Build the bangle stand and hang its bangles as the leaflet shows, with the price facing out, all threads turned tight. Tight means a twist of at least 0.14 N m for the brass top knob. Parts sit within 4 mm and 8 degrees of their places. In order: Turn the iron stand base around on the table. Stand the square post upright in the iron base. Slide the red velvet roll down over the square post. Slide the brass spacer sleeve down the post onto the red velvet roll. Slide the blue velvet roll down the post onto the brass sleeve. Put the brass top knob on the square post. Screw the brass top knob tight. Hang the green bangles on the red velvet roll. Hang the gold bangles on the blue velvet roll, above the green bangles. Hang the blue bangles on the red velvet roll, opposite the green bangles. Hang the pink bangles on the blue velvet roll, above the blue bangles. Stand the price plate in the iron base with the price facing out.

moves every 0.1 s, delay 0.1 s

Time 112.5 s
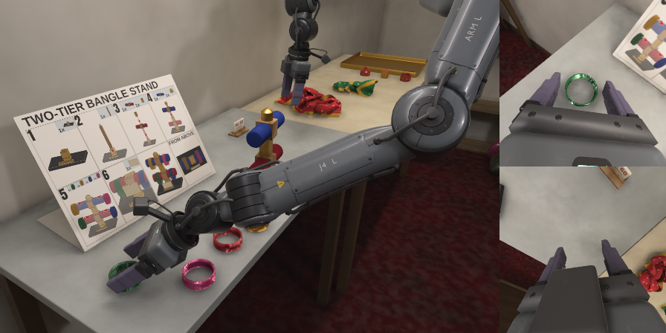C529 R536597541487599501470495595070e570486596 L443629380421562503503500600080e565551374

hold
L500500500
L500500500500500500495
hold
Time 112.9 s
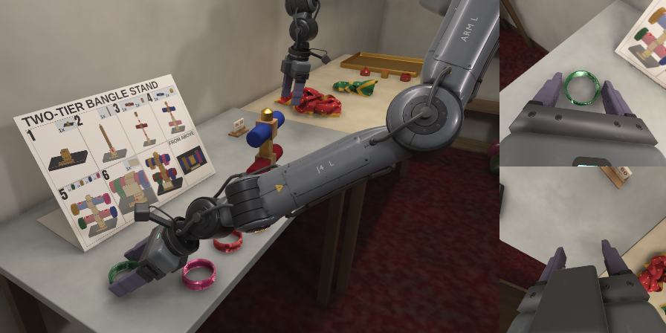C529 R536597541487599501470495595070e570486596 L443630380421562503503500600070e565551375

L499500500500500500495
hold
L500500500500500500495
hold
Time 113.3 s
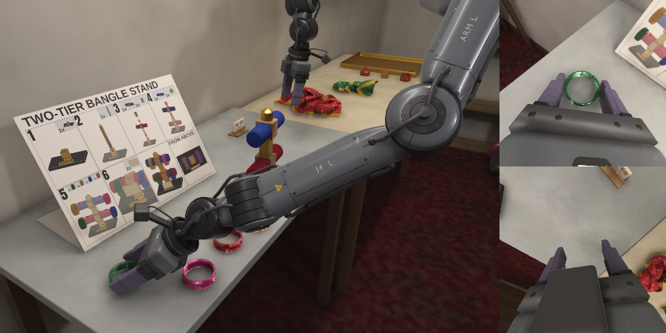C529 R536597541487599501470495595070e570486596 L443630380421561503503500600063e565551375

L501500500500500500495
hold
L500500500
hold
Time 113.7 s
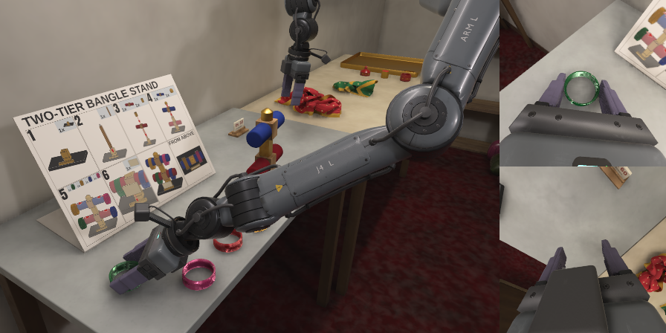C529 R536597541487599501470495595070e570486596 L443630380421561503503500600063e565551375

hold
L500498500
L500494500501500500500
L502486502504500499500
L505477504507500499500e514499488
L511470508512500498500
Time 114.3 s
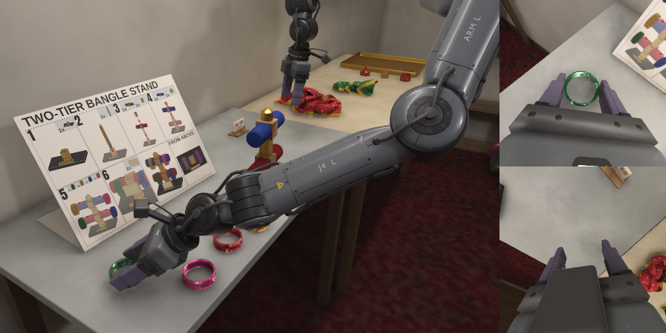C529 R536597541487599501470495595070e570486596 L444625380422562505503496600063e568551371

L516466512517500497500
L522467517520500496500
L527471521523500495500
L532478526524500494500
